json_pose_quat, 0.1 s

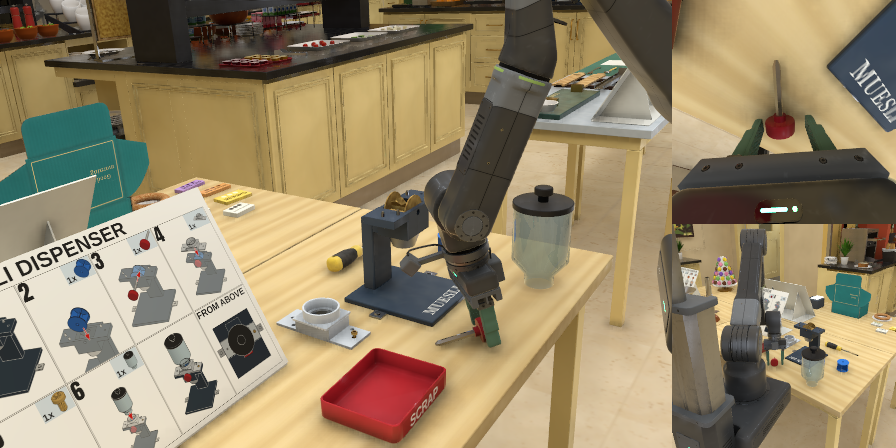R 423 74 782, -20 -12 -97, 50 -87 0, 59. Base. Camera 281 1008 1325, 35 -86 -36, -93 -36 -6
{"arm": {"position": [0.423, 0.074, 0.782], "rotation": [0.032, 0.960, 0.255, -0.112], "gripper": 0.059}, "base": [0.000, 0.000, 0.000]}

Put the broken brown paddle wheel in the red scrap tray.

{}
